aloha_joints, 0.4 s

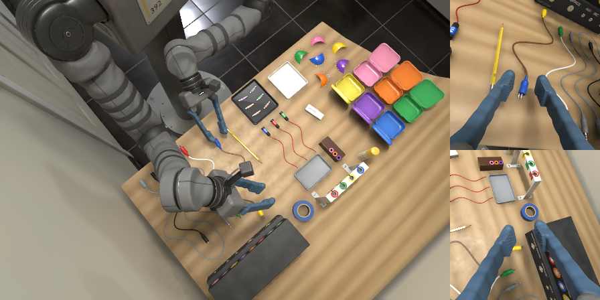R joints 26 5 13 121 156 146 -125, 563 -226 983, 55 43 -72, 83 -36 42, 30. L joints 25 7 -89 119 10 -111 -59, 346 -144 827, 75 -32 -58, -19 -94 27, 32. Camera 518 -312 1747, -13 15 -98, 78 62 -1
[0.439, 0.124, -1.561, 2.077, 0.177, -1.930, -1.031, 0.26, 0.450, 0.081, 0.221, 2.108, 2.714, 2.555, -2.177, 0.24]

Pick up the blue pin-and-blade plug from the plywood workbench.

[0.489, 0.065, -1.624, 2.032, 0.262, -2.062, -1.198, 0.26, 0.410, 0.121, 0.088, 2.134, 2.755, 2.668, -2.190, 0.24]
